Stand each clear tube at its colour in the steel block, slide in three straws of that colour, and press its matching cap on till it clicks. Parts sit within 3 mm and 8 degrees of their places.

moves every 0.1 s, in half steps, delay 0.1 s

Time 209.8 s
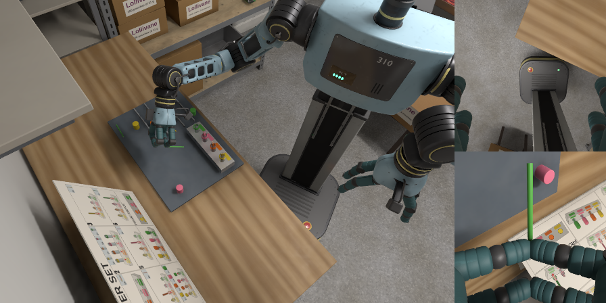C558 R458708381486566426554443438000t519495609i519505609m481505609r481494608e524691468 L583649314500600500412500548112t519566631i519434631m481434631r481566631e655620314

R557452579453462569500t500507494i500489491m500489491r500511492e635508546
R557460579455468569500e634506526
R557468579459474568500i500488490m500488490r500511491e630504506
R559476579459478568500e624504487
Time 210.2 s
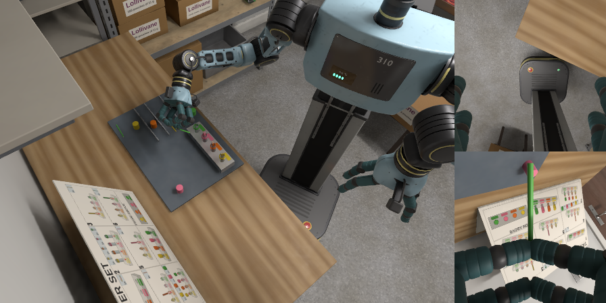C558 R468700394483539409584458466000t519495608i519505609m481505609r481495608e546692474 L583649314500600500412500548112t519566631i519434631m481434631r481566631e655620314

R561484581459482568500t500508494i500487489m500487489r500512490e614504471
R561492579459488568500
R557502573461492566500t500509493i500486488m500486488r500513489
R545508555471496550500t500509492i500486487m500486487r500514488
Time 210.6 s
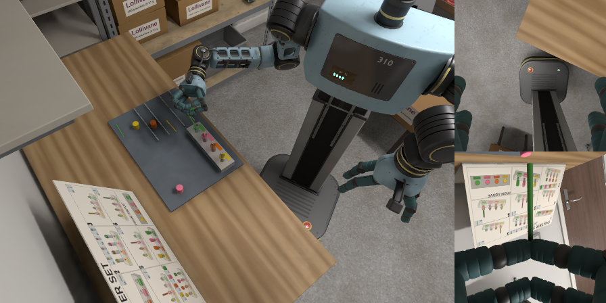C558 R477698407481511402597487480000t519495609i519505609m481505609r481495608e564693468 L583649314500600500412500548112t519566631i519434631m481434631r481566631e655620314

R528514536480498532500
R514518518490498516500i500485486m500485486r500515487
R506520510t500510491i500485485r500515486
hold
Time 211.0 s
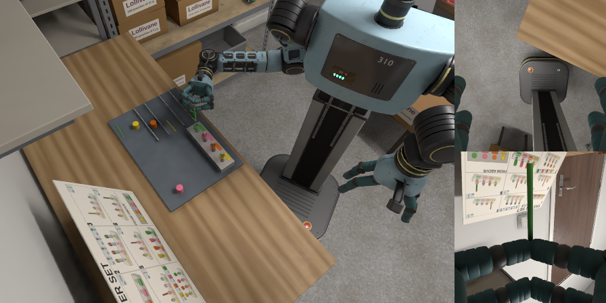C558 R481700411481500402598500481000t519495608i519505609m481505609r481495608e567693465 L583649314500600500412500548112t519566631i519434631m481434631r481566631e655620314

hold
hold
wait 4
R500502502
hold
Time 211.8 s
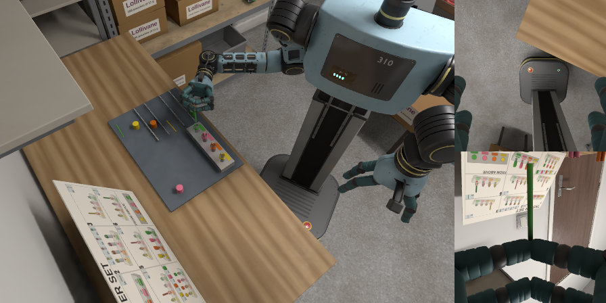C558 R481701411482500402598500482000t519495608i519505609m481505609r481495608e567693465 L583649314500600500412500548112t519566631i519434631m481434631r481566631e655620314

hold
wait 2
R504502502
R508504504
R508508504
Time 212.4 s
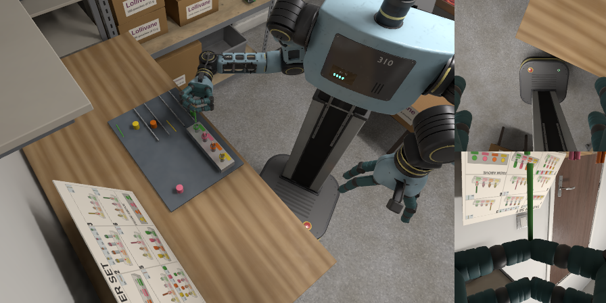C558 R481702411482500402598500482000t519495608i519505609m481505609r481495608e567693465 L583649314500600500412500548112t519566631i519434631m481434631r481566631e655620314

R504510502
R502512500
R500514500
R500514500
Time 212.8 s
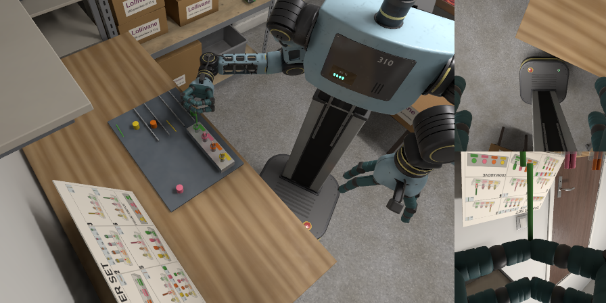C558 R482704411482500402598500482000t519495608i519505609m481505609r481495608e567694464 L583649314500600500412500548112t519566631i519434631m481434631r481566631e655620314

R500514500
R500514500
R502514500
R502514502
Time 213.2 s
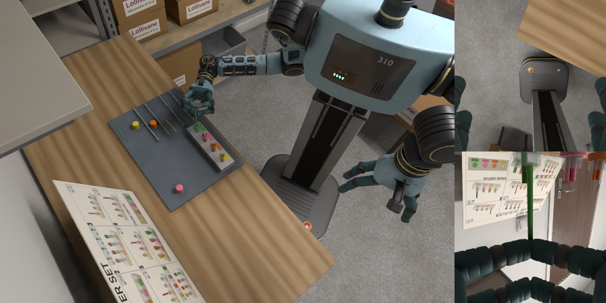C558 R481706411482500402598500482000t519495608i519505609m481505609r481495608e567694464 L583649314500600500412500548112t519566631i519434631m481434631r481566631e655620314

R502514502
R502514502
R502514502
R502514502
